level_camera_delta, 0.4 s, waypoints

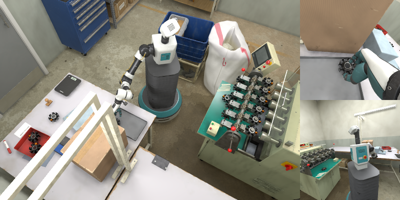R -280 1582 812, 17 95 -26, -83 0 -55, 26, tips 15 19 124, 15 75 125, 6 44 74, -10 40 66, -22 39 60. Base. Camera 2469, 0 85 53, 100 0 0

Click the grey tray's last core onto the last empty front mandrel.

R496561498499497500499t500500500m500500500r500500499l500499500 B500500500
